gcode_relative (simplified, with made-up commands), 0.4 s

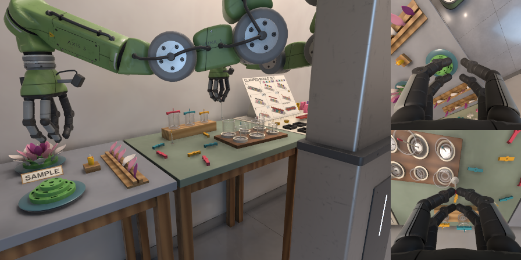R 534 -166 1002, 0 1 -100, -5 100 1, 0, tips 18 -8 147, 18 8 147, -18 6 147, -18 -7 146. L 319 514 1006, 0 0 -100, -80 60 0, 16, tips 18 16 146, 18 -16 146, -18 -16 146, -18 16 146. Base. Camera -314 540 1149, 80 -54 -26, -56 -82 -4

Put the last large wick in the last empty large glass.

T1 G91 G1 X3.6 Y-37.0 Z-19.2 A0.3 B0.1 C-4.1 S0.0
T2 G91 G1 X0.0 Y-0.6 Z0.3 A0.0 B0.0 C0.0 S15.8
